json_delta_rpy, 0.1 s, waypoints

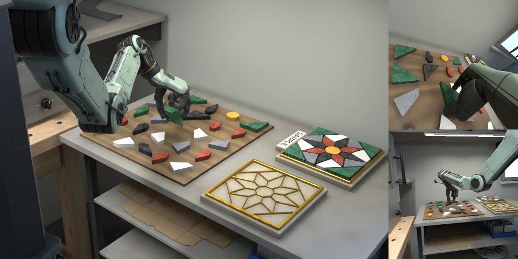R 739 126 84, 1 0 -100, 55 -84 0, 30, tips 20 23 149, 19 89 150, 8 54 76, -13 50 68. Base. Camera -551 -634 821, 78 41 -47, 47 -88 1

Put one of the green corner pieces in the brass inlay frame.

{"arm": {"position": {"x": -20.7, "y": -16.9, "z": 3.2}, "rotation": {"roll": -0.1, "pitch": 0.2, "yaw": 0.0}, "grip": 0.13, "thumb": {"thumb_x": -0.1, "thumb_y": 10.4, "thumb_z": -1.9}, "index": {"index_x": 1.4, "index_y": -10.0, "index_z": -2.0}, "middle": {"middle_x": 0.0, "middle_y": 0.2, "middle_z": -0.2}, "ring": {"ring_x": 0.0, "ring_y": 1.7, "ring_z": -0.5}}}
